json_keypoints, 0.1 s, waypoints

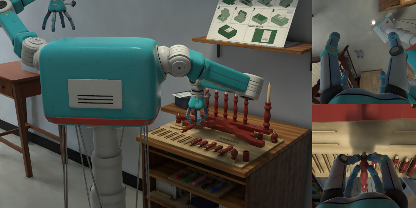R 330 -353 89, 3 -2 -100, -98 -17 -3, 25, tips 0 -18 122, 19 0 123, 0 20 122, -20 0 122. L 440 312 504, 0 0 -100, 0 -100 0, 126, tips 0 73 123, 73 0 123, 0 -73 123, -73 0 123. Base. Camera -1501 -368 746, 95 11 -30, 11 -99 -1
{"right": {"points": [326.4, -351.6, 209.0, 352.1, -349.6, 89.6, 308.0, -357.3, 88.4], "thumb": [0.0, -18.0, 122.4], "index": [18.6, 0.0, 123.1], "middle": [0.0, 20.1, 122.2], "ring": [-19.6, 0.0, 122.3]}, "left": {"points": [439.9, 312.0, 624.5, 439.5, 238.8, 504.6, 439.6, 384.9, 504.4], "thumb": [0.0, 72.7, 123.1], "index": [72.8, 0.0, 123.1], "middle": [0.0, -72.8, 123.1], "ring": [-72.8, 0.0, 123.1]}, "base": [0.0, 0.0, 0.000]}

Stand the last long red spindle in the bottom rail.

{"right": {"points": [319.6, -372.4, 235.1, 355.4, -384.0, 120.1, 325.7, -389.5, 115.5], "thumb": [0.0, -10.3, 118.7], "index": [4.4, 0.0, 116.8], "middle": [0.0, 10.0, 118.1], "ring": [-7.6, 0.0, 117.2]}, "left": {"points": [439.5, 311.6, 624.9, 439.4, 238.6, 504.9, 439.6, 384.7, 504.9]}}
